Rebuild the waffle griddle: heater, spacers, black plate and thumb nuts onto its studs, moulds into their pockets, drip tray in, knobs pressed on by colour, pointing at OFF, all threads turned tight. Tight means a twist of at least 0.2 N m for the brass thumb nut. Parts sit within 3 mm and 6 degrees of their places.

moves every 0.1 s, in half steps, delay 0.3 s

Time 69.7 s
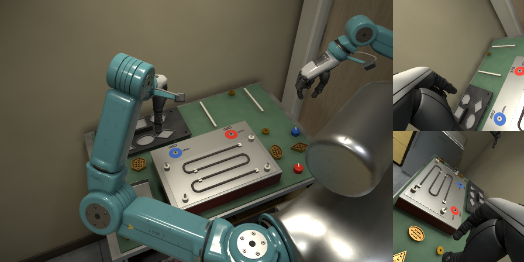C548 R577662433500600500401500486013t515527624i515567625m506543574e664640421 L472636391502600502495502400069t515510624i515396624m506457575e448648332

L481532529507470495500e494512483
L480536531507470495500e497516493
L479540536508466493500
L479540536508462493500
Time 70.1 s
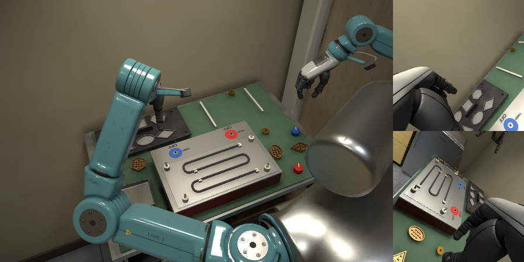C548 R577662433500600500401500486013t515527624i515567625m506543574e664640421 L468640397504600508522507403068t515510624i515397625m506457574e446647327

L479542534509462495500
L479542536509462495500
L479544536507462495500
L479542536507464495500
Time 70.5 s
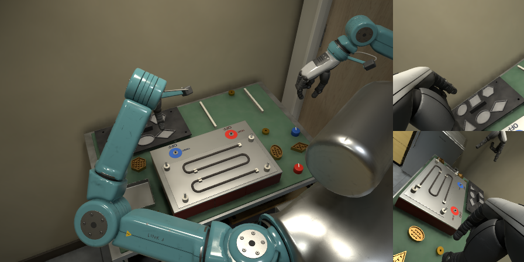C548 R577662433500600500401500486013t515527624i515567625m506543574e664640421 L464648404506599515546511412068t515510624i515397625m506457574e446650326

L479542536509464495500
L479542536509462495500
L479542536507462495500
L479542536506462493500
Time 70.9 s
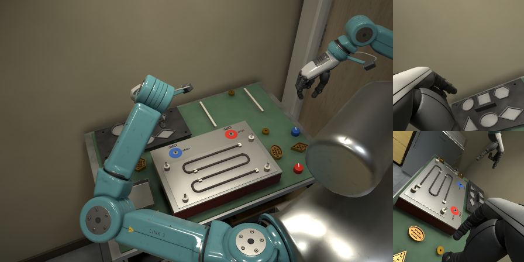C548 R577662433500600500401500486013t515527624i515567625m506543574e664640421 L459657412505598522569513428068t515510624i515397625m506457574e447655329

L479542536509462495500
L479542536509462495500
L479542536507462495500e517512532
L480542538507462495500
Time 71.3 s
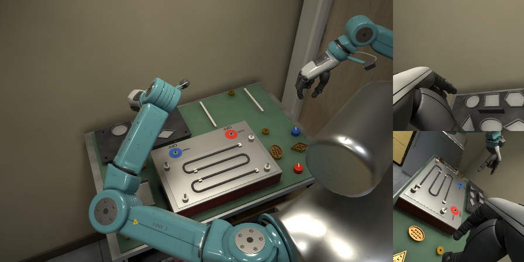C548 R577662433500600500401500486013t515527624i515567625m506543574e664640421 L454666420502596528586512451068t515510624i515397625m506457574e449659335

L480542538509462495500
L479542536509464495500
L479542536509464495500
L478544538507462495500
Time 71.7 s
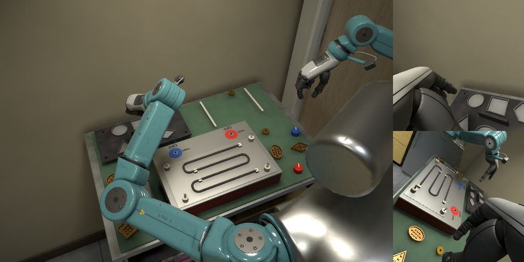C548 R577662433500600500401500486013t515527624i515567625m506543574e664640421 L450675428497594533597510478068t515510624i515397625m506457574e453662342

L479550540507462495500
L480550538509462495500
L484548530509462495500
L490542519507464495500
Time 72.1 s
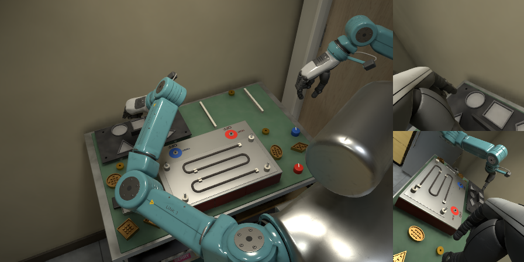C548 R577662433500600500401500486013t515527624i515567625m506543574e664640421 L445684436492593536600507505068t515510624i515397625m506457574e459666351

L496538512507468495500
L498536505506478498500
L499534503504490499500
L500522500
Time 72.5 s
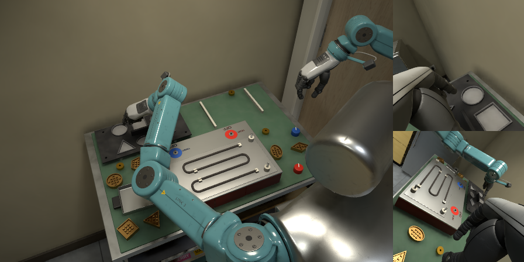C548 R577662433500600500401500486013t515527624i515567625m506543574e664640421 L442694441486591538595502532068t515510624i515397625m506457574e467668360

L500506500500500500500
hold
hold
L500516500t500496501i500503501e497500499
